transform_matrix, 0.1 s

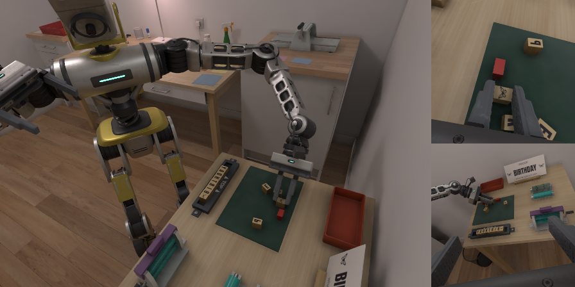R 330 -122 361, 53 71 -46, 74 -66 -15, 110. L 541 337 33, 44 -55 -71, -78 -63 0, 23. Base. Camera 885 39 605, -73 25 -64, 39 92 -8
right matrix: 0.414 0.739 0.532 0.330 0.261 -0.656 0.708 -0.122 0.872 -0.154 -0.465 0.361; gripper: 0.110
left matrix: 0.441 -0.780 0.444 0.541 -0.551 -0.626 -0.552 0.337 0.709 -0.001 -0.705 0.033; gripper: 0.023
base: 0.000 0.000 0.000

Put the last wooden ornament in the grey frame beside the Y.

right matrix: 0.414 0.739 0.532 0.330 0.261 -0.656 0.708 -0.123 0.872 -0.154 -0.465 0.361
left matrix: 0.440 -0.780 0.445 0.535 -0.550 -0.626 -0.552 0.334 0.710 -0.002 -0.705 0.061; gripper: 0.000
